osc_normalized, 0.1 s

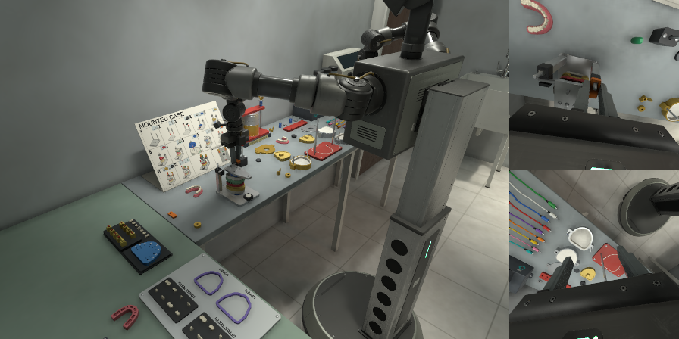R 435 -368 251, 0 0 -100, -85 53 0, 81. L 504 358 130, 0 0 -100, 11 -99 0, 17. Base. Camera -458 1040 755, 67 -55 -50, -63 -78 0

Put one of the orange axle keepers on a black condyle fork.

[0.000, 0.000, 0.000, 0.000, 0.000, 0.000, -0.47, 0.000, 0.000, 0.000, 0.000, 0.000, 0.000, 0.49, 0.000, 0.000, 0.000]
